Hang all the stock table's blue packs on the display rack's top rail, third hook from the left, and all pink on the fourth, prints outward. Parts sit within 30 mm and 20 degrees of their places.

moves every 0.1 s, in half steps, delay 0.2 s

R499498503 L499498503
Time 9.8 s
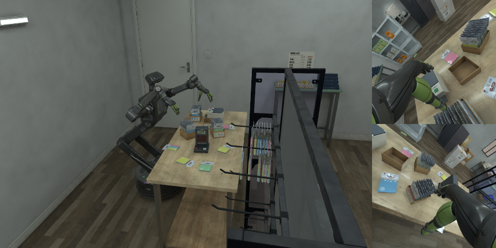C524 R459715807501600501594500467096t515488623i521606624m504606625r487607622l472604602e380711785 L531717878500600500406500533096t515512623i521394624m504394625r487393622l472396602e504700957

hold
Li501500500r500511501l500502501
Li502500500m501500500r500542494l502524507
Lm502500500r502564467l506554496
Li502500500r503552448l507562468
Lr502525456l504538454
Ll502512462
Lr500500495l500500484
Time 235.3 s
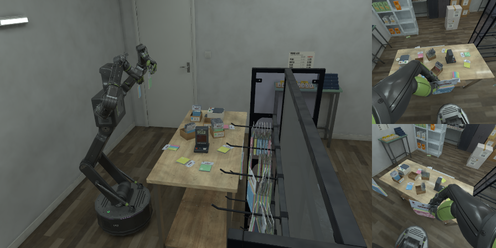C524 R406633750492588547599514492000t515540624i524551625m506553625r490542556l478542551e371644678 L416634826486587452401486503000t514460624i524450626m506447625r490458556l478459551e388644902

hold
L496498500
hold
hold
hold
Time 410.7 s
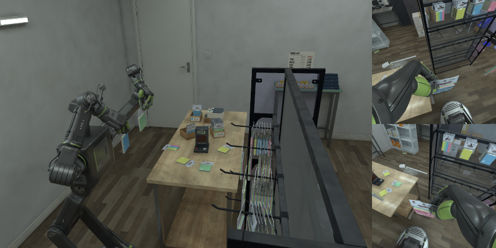C524 R421633541497588548597514481000t514542624i524553625m506554625r490543556l478542551e379644470 L435634614479588456403487519000t514461624i523450626m505449625r490457556l478459551e422643690

B538441494
B539439494
B540438494
B541438494
B541438494
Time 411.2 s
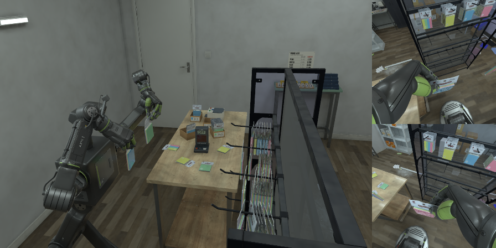C524 R434633503498588548597514479000t514542624i524553625m506554625r490543556l478542551e390644433 L450634577478588457403487521000t514461624i523450626m505449625r490457556l478459551e438643653

B540438494
B539440494
B538441494
B537443494
B536445495
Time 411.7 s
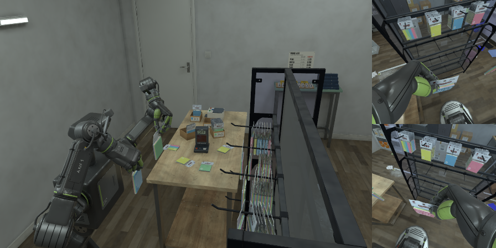C524 R446634464499587549596514477000t514542624i524553625m506554625r490543556l478542551e401644395 L464634537477588458404487524000t514461624i523450626m505449625r490457556l478459551e454643614

B535447495
B532450495
B530453495
B528457496
B526461496
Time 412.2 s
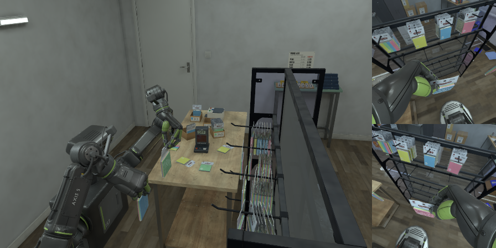C524 R456634429500587549596514475000t514542624i524553625m506554625r490543556l478542551e409644363 L476634502476588458404486525000t514461624i523450626m505449625r490457556l478459551e467643580

B523465496
B520469497
B517473498
B514478498
B511483498
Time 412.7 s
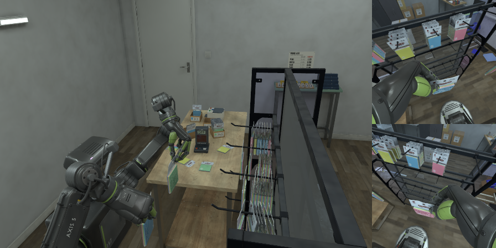C524 R463634406501587549595514474000t514542624i524553625m506554625r490543556l478542551e415644342 L483634479476588458405487527000t514461624i523450626m505449625r490457556l478459551e474643559

B508488499
B505493499
hold
hold
Lt500488496
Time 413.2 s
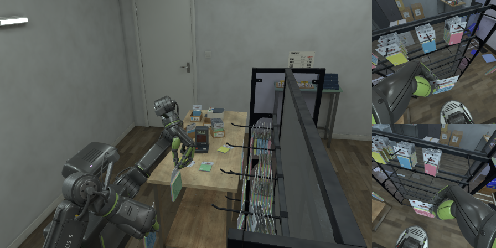C524 R465634398501587549595514473000t514542624i524553625m506554625r490543556l478542551e416644335 L485634470476588459405487527000t514461624i523450626m505449625r490457556l478459551e477643552

hold
hold
hold
hold
hold
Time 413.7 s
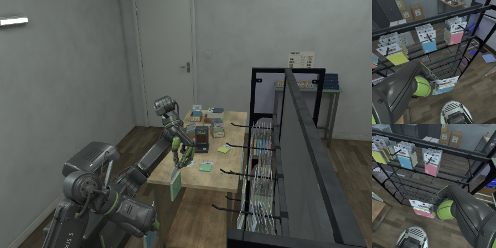C524 R465633399501587548595514473000t514542624i524553625m506554625r490543556l478542551e416644335 L485634471476588458405487527000t514461624i523450625m505449625r490457556l478459551e477643552

R514492506 L512492497
R538488508 L530486489
R563486509500498500500 L550482479500498500500
R579482508 L565478473
R584480511 L568476470500498500500
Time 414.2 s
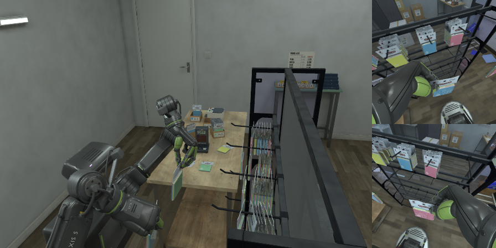C524 R470632400501587548595514473000t514542624i524553625m506554625r490543556l478542551e421642338 L490632469476588458405487527000t514461624i523451625m505449625r490457556l478459551e479642548

R582480512 L568476470
R579480513499498498500 L565476473500498500500
R576480511 L561476474e508480456
R565484510 L550480477498498499500
R548486507 L537482483
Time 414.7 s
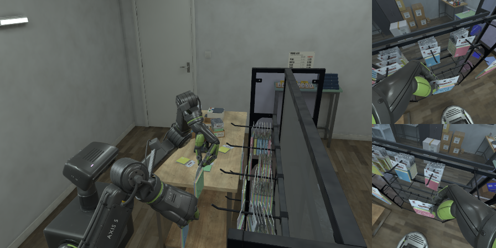C524 R494627402500588548596514475000t514542624i524553625m506554625r490543556l478542551e434638349 L509626461475588459405485526000t514461624i523451625m505449625r490457556l478459551e484637535

R524492504 L518490491499498498500
hold
hold
R494496500
hold
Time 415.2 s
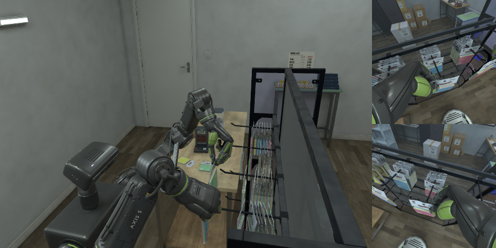C524 R503625404500588548596514475000t514542624i524553625m506554625r490543556l478542551e438636354 L517624458476588458404486525000t514461624i523451625m505449625r490457556l478459551e484636531

Rt500510496m500497499
hold
L498498501
hold
hold
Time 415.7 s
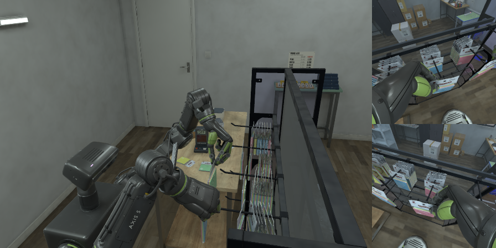C524 R503625404500587548596514475000t514542624i523552625m506554625r490543556l478542551e438636354 L517624458477588458404486525000t514461624i523451625m505449625r490457556l478459551e484636531

R504506501 L506504498
R515512500501500502500e504504501 L518510497
R518514497 L522514496
R515512496 L520514496499500502500
R513510496 L516512497
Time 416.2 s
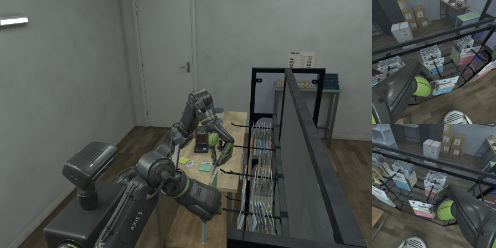C524 R505627403499587549596514475000t514542624i523552625m506554625r490543556l478542551e439637354 L519625458477588458404486525000t514461624i523451625m505449625r490457556l478459551e485637531

R511508495 L512508499t501488496m500507496
R511510495 L512510499
R512510492t503510497m500494497 L512512499
R507506496 L508506498
hold
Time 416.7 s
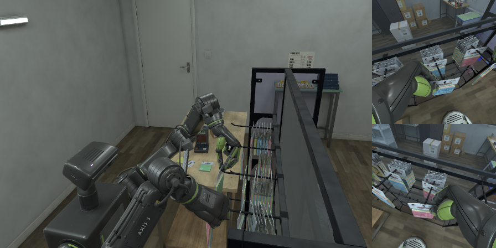C524 R509630402499587549596515475000t513541624i523551625m506555626r490543556l478542551e440639353 L524629457476587457404485525000t513462625i523451625m506449625r490457556l478459551e487639530

hold
hold
hold
R498498501
hold
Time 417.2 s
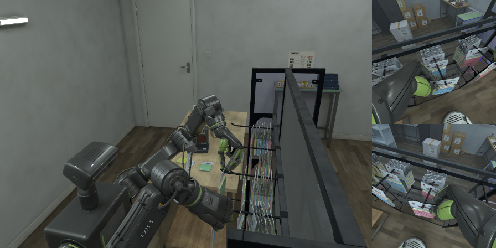C524 R510631402499587549596515475000t514541624i523552625m506554625r490543556l478542551e441639353 L525630457476587457404485525000t513462625i523451625m506449625r490457556l478459551e487639530

Lt502487495i499504498
hold
hold
R501502498499502498500 L502502499499496498500
R509504493499508496500 L510504499500490494500
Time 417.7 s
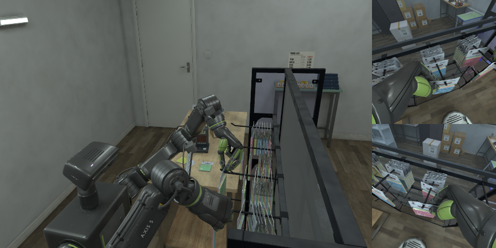C524 R510631402499587549596515475000t514541624i523552625m506554625r490543556l478542551e441639353 L525630457476587457404485525000t513462624i523452625m506449625r490457556l478459551e487639530

R521502492497520490500 L520504496499478490500
R529500492496528487500 L527500492498470486500
R533500493494528487500 L533498491498472486500t503486496i500502499m500506497
R539500491495522491500 L537498489499480490500
R537500491498512494500 L537500489500488494500
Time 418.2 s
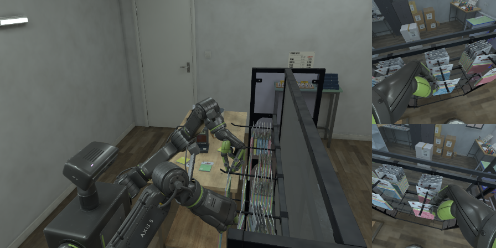C524 R516632400513588546591507460000t514541624i523552625m506554625r490543556l478542551e441639354 L531631455490588454401493508000t513462624i523453625m506450625r490457556l478459551e487639531

R533500491 L533502491
R517498495 L517500493
R501498498
hold
L494496500
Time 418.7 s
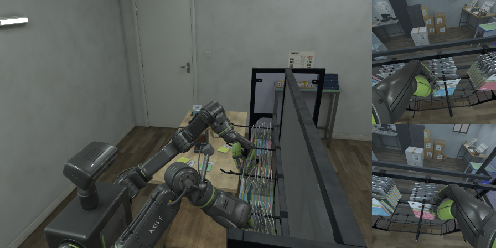C524 R525633398519588543588504453000t514541624i523552625m506554625r490543556l478542551e443639356 L540631453497588453400497501000t514462625i523453625m507449625r490457556l478459551e488639527

hold
hold
L497498497
R498498499
hold
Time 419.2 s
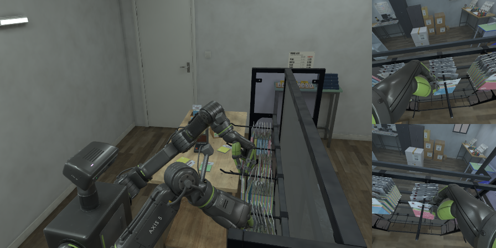C524 R525632398520588543588503453000t514541624i523552625m506554625r490543556l478542551e443639356 L539631453497588453400497501000t514462625i523453625m507449625r490457556l478459551e488639527

hold
hold
R493498498t501505498i499498499m500498499 L493498498t502493498i500501500m499504498
R491498498t501500500i500499500m500499500 L489498499t501500500i500499500m500501500
R487498499t500498500i500502500m500502500 L487498499t500502500i500498501m500498500
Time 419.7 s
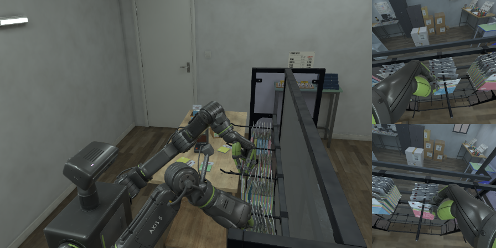C524 R525632398520588543588503453000t514541624i523552625m506554625r490543556l478542551e443639356 L539631453497588453400497501000t514462625i523453625m507449625r490457556l478459551e488639527

R487496499t500496500i500504500m500504500 L488496501t500504500i500497501m500495500
R488492495t500490500i500511500m500511500r500499502l500499501 L491490505t500509500i501487501m500488500r500501502l500501501
R490484488t500490500m500508500r501496503l501497503 L497484511t501510499i501482500m500489500r501503503l501503503
R488476481t500493500r500499505l500499504e488486503 L499476519t501504499i500487499r500502506l501502505
R480472481i500502500r500499503l500499503 L493472527501502502500t501499499r500501504e487486504
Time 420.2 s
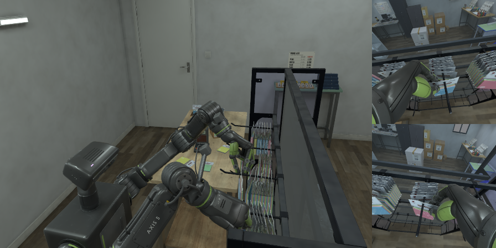C524 R523632397520588543588503453011t514534624i523559625m507561625r490543557l478541551e442638355 L537630454497588453400497501011t514469625i524446626m507441625r490458557l478459551e487639528

R449478488501494504500t501500500r500501505l500501504 L464478535501508504500t501497500i499500500r500500503
R418488497502486508500r500499505l501499504 L434486540500516506500i500501500r500500502l500499503
R401496504502484508500r500499505l501499504 L415496537500520508500r500500502
R400504506502486506500r500500502 L409504530502520508500r500500502l500500503
R400510506502488506500r500500501 L407510523502516506500m499500500r500500502
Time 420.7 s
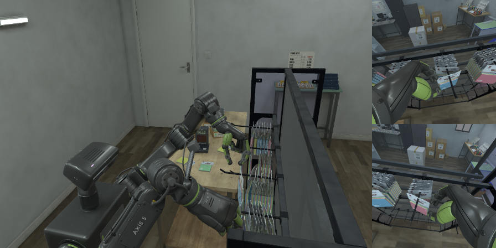C524 R510627394514588545591507459019t515530624i524564625m507564625r490541564l478539558e435637350 L528625463490588454401494509019t515470624i524436625m507436625r490460562l479461557e484638535

R400514506502490506500e455514461 L406516514502512506500r500500502e484510540
R400514508502492506500e452514464 L407518510502510506500r500500502e483508536
R402514507502492506500e456514469 L407518510502510506500e484510532
R409514508501492504500 L413518508500510506500e487510527
R419512507501494504500 L423514508499510504500
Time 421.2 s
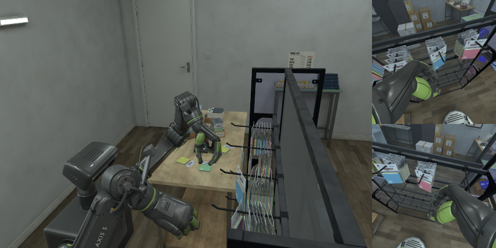C524 R483630396506588547594511467019t515530624i524564625m507564625r490540566l479539559e422642339 L503630468481588457403489521019t515470624i524436625m506436625r490460566l478461559e480641546

R437508506501496504500 L440510507501508504500
R457506502501496504500 L458508506
R477502500 L478504502501502502500
hold
R499498502
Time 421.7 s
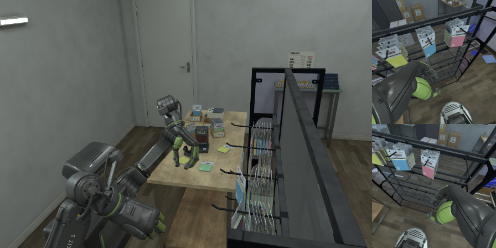C524 R466633397502588548595513472019t515530624i524564625m507564625r490540566l479539559e416644335 L487633469476587458405486527019t515470624i524436625m506436625r490460566l478461559e478643550

hold
hold
R496498501
R494498502 L495498504
R495498504
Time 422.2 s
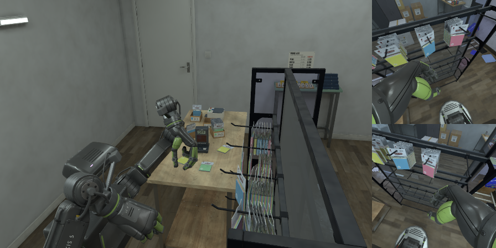C524 R466633397501588548595514472019t515530624i524564625m507564625r490540566l479539559e416644335 L486633469475587458405486527019t515470624i524436625m506436625r490460566l478461559e478643550

hold
hold
hold
hold
B498503500
B495507501
